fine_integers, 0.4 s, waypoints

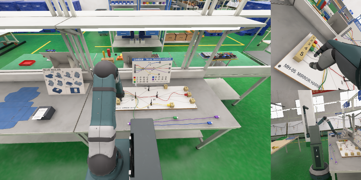R 56 -546 936, -1 0 -100, -2 -100 0, 13, tips 14 27 124, 15 67 125, 7 42 71. Base. Head -92 46. Camera -62 92 1709, -2 -70 -72, -100 3 0
5584,-54563,93555,31376,-372,-127,1310,1418,2661,12422,1472,6743,12493,662,4200,7086,0,0,0,-15998,7982

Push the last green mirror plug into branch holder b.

5280,-44467,92938,31460,-628,-114,1334,1448,2669,12433,1462,6742,12490,663,4268,7309,2,0,4,-15978,7983
